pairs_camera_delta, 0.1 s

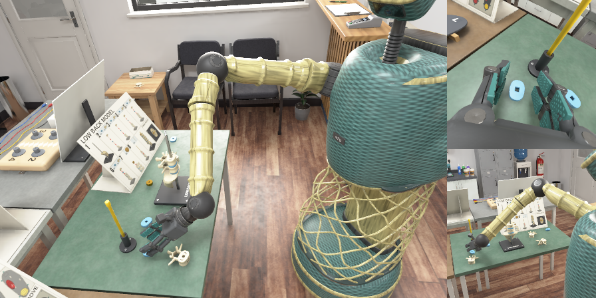R -247 309 959, -77 59 26, -18 -58 79, 51. Base. Camera 860, -8 -80 -60

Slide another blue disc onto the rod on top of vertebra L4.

position x=-6 y=+15 z=+11 rotation rx=-0.1 ry=-0.3 rz=+0.0 grip=-2 | base forward=+0 left=+0 turn_left=+0.0
